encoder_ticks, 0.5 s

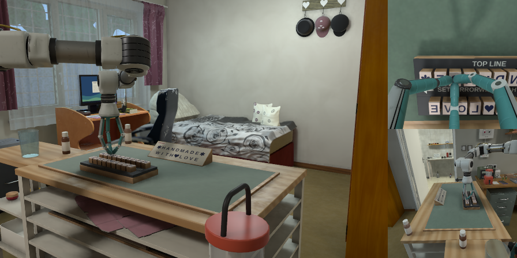R joints 90 91 -104 105 -94 77 -2, 373 -476 79, 0 0 -100, -96 -29 0, 3, tips 0 -6 199, 8 4 200, -4 7 200. Torso joints 527. Base. Camera -964 -632 398, 98 -14 -17, -14 -99 0
3073,3084,867,3243,977,2920,2023,3,0,-6,199,8,4,200,-4,7,200,527,0,0,2048

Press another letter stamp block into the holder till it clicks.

3042,3073,848,3220,972,2870,2014,2,0,-6,200,7,4,200,-3,7,200,527,0,0,2048
